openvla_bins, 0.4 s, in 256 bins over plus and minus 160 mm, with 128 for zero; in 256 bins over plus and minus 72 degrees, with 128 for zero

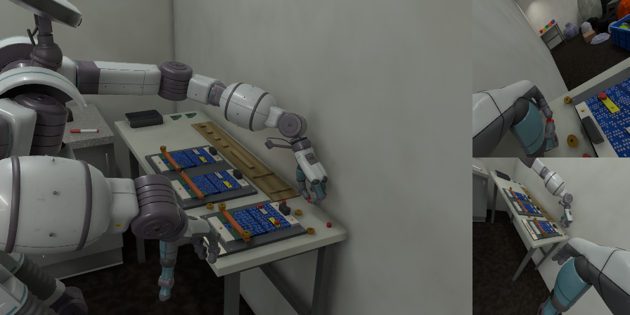R -102 235 982, -2 90 43, 51 -36 78, 119, tips 21 -14 152, 30 130 154, 6 130 155. L 241 141 1538, 5 90 43, -55 -34 76, 2, tips 24 -41 133, 27 -72 135, 8 -55 82. Base. Camera 824, 2 -91 -42

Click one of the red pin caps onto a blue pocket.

128 128 128 128 128 128 255 128 128 128 128 128 128 128 128 128 81 103 176 128 128 128 0 128 128 128 128 128 128 128 128 128 128 128 128
